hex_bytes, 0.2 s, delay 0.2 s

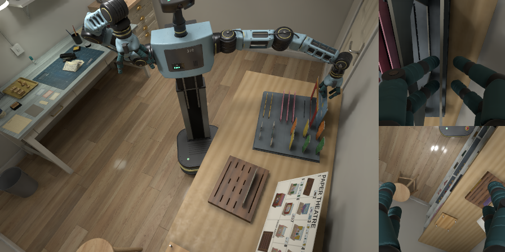R -284 533 733, 0 100 0, 100 0 8, 112, tips 19 -66 131, 19 66 131, -19 66 131, -19 -66 131. L 647 973 892, 0 100 0, 95 0 -31, 16, tips 19 21 131, 19 -11 131, -19 -11 131, -19 21 131. Base. Camera 1162, -10 79 60, 99 13 0

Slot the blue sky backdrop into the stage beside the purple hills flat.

800800800800800800000800800800800800800800800800800800800800800800800800800FFF8007AC7F780083A7E58008327E68007E0803800800800
